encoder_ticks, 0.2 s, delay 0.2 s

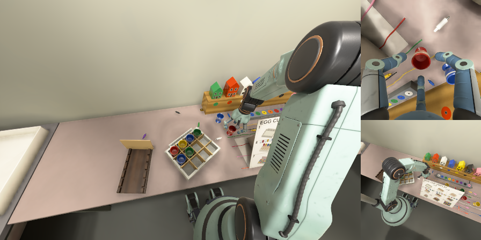R joints 26 23 114 7 35 -51, 381 -194 76, 0 0 -100, 94 34 0, 68, tips 0 -42 146, 37 21 147, -36 21 147. Torso joints 246. Base. Camera 47 196 685, 59 -11 -80, -18 -98 0
2341,2310,3341,2128,2448,1467,68,0,-42,146,37,21,147,-36,21,147,246,0,0,2048

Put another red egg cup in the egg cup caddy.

2339,2331,3344,2131,2426,1470,55,0,-36,146,30,18,147,-29,17,147,246,0,0,2048
